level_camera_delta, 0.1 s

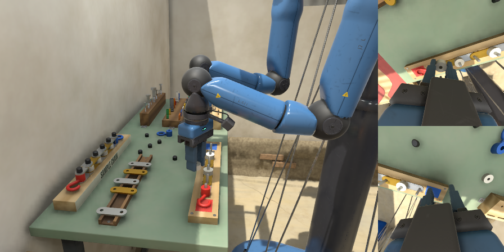R 40 371 930, 1 100 -1, -38 1 92, 41. L 20 370 671, 0 100 0, 61 0 79, 27. Base. Camera 452, 0 36 93, 100 -1 0

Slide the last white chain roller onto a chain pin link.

R483512560501500500500 L519501497500500500473 B500500500
